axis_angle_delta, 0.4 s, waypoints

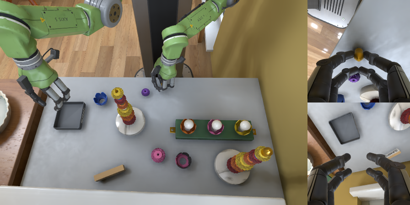R 385 -430 230, 22 -12 -97, 47 89 0, 32, tips 18 -24 146, 18 24 147, -18 24 147, -18 -24 147. L 275 -77 23, 10 -24 -97, 92 39 0, 14, tips 18 15 146, 18 -16 146, -18 -7 142, -18 7 143. Base. Camera 697 -135 753, -43 2 -90, 16 99 -5

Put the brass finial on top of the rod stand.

right position: 0.0 0.0 0.0; gripper: 3.2; thumb: 0.0 0.0 0.0; index: 0.0 0.1 0.0; middle: 0.0 -0.1 -0.1; ring: 0.0 0.0 0.0
left position: 0.6 -0.5 5.6; rotation: 0.86 0.49 0.13 0.5; gripper: 0.0; thumb: 0.0 -0.8 -0.3; index: 0.0 1.2 -0.4; middle: 0.0 0.4 0.0; ring: 0.0 -0.3 -0.1
base: 0.0 0.0 0.0
